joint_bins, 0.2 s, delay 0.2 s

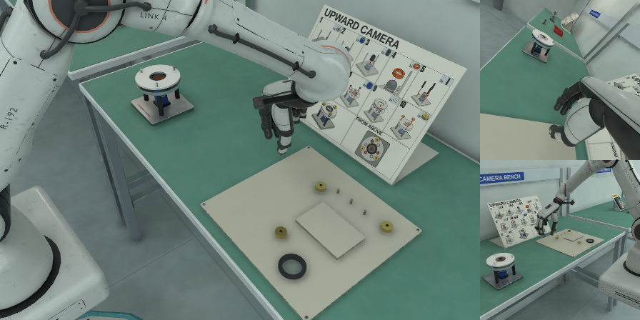R joints 18 33 90 25 70 -127, 663 -49 88, 1 1 -100, 42 91 1, 36, tips 22 37 177, 34 95 178, 9 95 178, -14 57 94, -30 56 85. Torso joints 503. Camera 101 -565 720, 48 56 -68, 76 -65 0

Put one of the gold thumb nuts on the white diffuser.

137 153 89 101 166 99 68 128 128 128 128 128 128 128 128 128 128 128 128 128 128 128 128
